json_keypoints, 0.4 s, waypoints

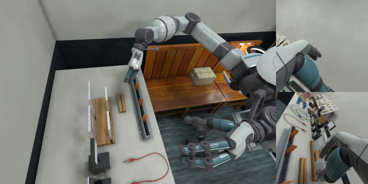R 794 -203 202, 30 14 -94, 26 94 23, 37, tips 21 29 153, 30 87 155, 6 87 155. L 648 241 461, 89 -29 -36, -43 -81 -41, 119, tips 21 14 152, 30 -130 154, 6 -130 154. Base. Camera 831 381 848, -10 -59 -80, -100 6 8
{"right": {"points": [757.9, -219.9, 314.8, 786.9, -229.6, 195.3, 801.8, -175.6, 208.3], "thumb": [21.1, 29.1, 152.9], "index": [29.6, 86.9, 154.6], "middle": [5.5, 87.0, 154.6]}, "left": {"points": [541.7, 275.8, 504.5, 618.2, 185.3, 432.4, 677.8, 297.4, 489.0], "thumb": [21.4, 13.5, 151.9], "index": [29.9, -129.6, 153.6], "middle": [5.8, -130.1, 154.5]}, "base": [0.0, 0.0, 0.000]}

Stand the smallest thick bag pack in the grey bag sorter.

{"right": {"points": [826.6, -204.2, 315.5, 824.1, -196.4, 192.4, 859.3, -153.5, 207.9], "thumb": [21.2, 28.8, 153.0], "index": [29.4, 87.1, 154.6], "middle": [5.3, 87.0, 154.5]}, "left": {"points": [541.7, 275.8, 504.7, 618.1, 185.2, 432.6, 677.9, 297.2, 489.3]}}
